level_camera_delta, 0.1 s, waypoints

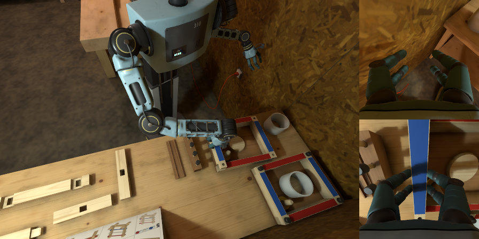R 220 797 324, 1 99 12, 98 -4 21, 25, tips 19 -20 131, 19 21 131, -19 21 131, -19 -20 131. L 554 756 883, 63 71 -32, -45 0 -89, 48, tips 19 32 131, 19 -32 131, -19 -32 131, -19 32 131. Base. Camera 906, 3 86 50, 100 -4 0

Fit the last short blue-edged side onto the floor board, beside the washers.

R499507500499500500485t500511496i500484494m500483494r500516494 L500500500500500500501t500499500i500500500m500500500r500500500 B500500500
